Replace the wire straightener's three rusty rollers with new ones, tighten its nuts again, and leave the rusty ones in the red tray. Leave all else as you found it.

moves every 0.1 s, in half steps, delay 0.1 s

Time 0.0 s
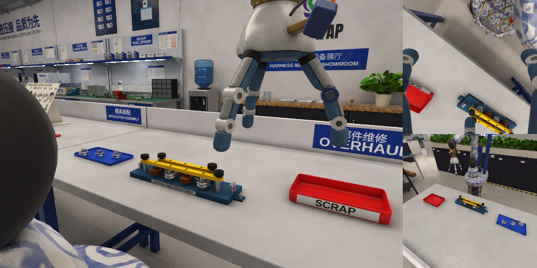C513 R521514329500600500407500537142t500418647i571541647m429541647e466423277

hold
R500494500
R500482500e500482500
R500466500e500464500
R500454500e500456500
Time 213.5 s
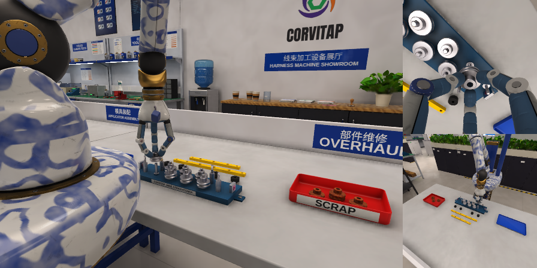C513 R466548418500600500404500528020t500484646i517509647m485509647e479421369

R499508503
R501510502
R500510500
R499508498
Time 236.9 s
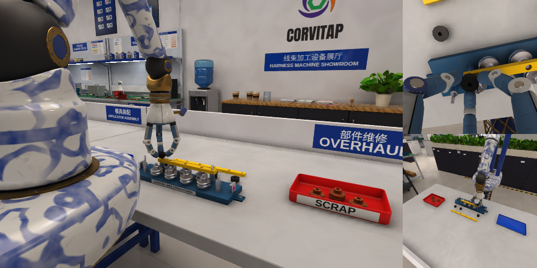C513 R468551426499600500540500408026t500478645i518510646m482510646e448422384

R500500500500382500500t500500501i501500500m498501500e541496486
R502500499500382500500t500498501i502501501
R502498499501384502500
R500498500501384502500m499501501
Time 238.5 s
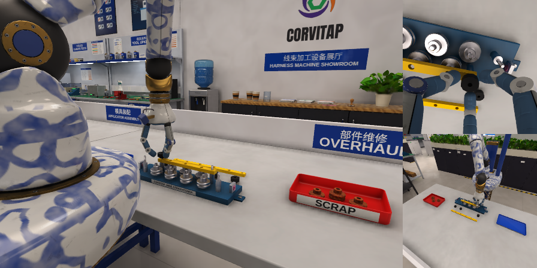C513 R469551426500600500426500568031t500477646i520512646m480512647e480425375

R500500500500382500500
R500500500500382500500
R501500497500382500500
R499500498500382500500e544526486
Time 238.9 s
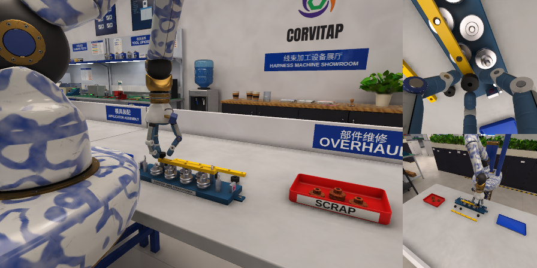C513 R469551426500600500401500486031t500477646i520512646m480512647e488429372

R500500500500382500500
R500500500500382500500
R500500500500380500500
R500500500500382500500
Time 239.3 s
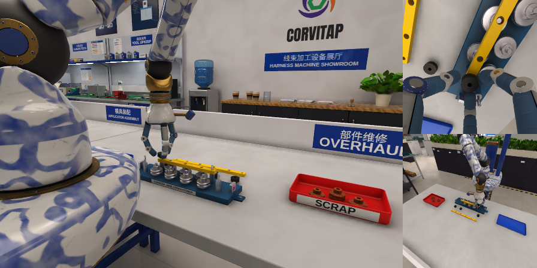C513 R469551426500600500449500414031t500477646i520512646m480512647e497435370

R500500500501390502500
R500500500501432502500e523522492
R500500500500474500500
R500500500
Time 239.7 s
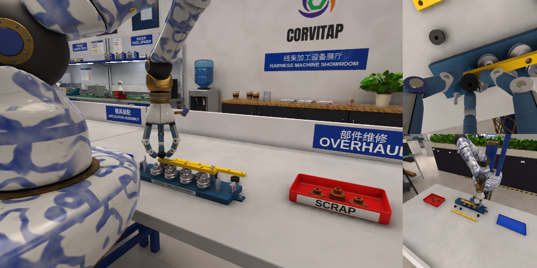C513 R469551426500600500520500402031t500477646i520512646m480512647e503441368

hold
Rt500502500i498499500m503498499
R500500500500498500500t500504500i496498500m505497499
R500500500500496500500m505497500
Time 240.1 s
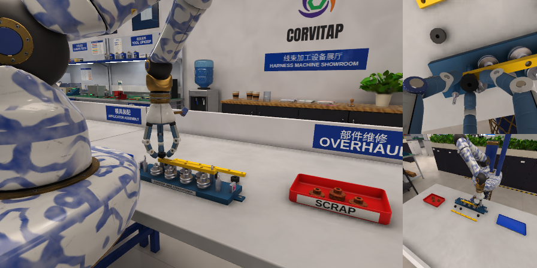C513 R469551426500600500522500402029t500478646i520511646m481511647e503441368

R499500498500500500500t500504500i496498500
R499498498500504500500t500504500i496498500m499500500
R500498500500506500500t500499500i496497500
R500500500500514500500t500505497i493496496m508495496
